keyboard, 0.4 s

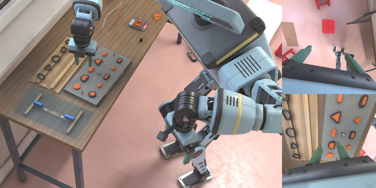R -153 1365 1245, 2 100 0, 99 -1 -13, 46. L 197 1149 707, 0 100 0, -44 0 90, 110. Base. Camera 1456, 5 78 62, 100 -7 0

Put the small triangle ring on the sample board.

R> a85 f2 w14 q15
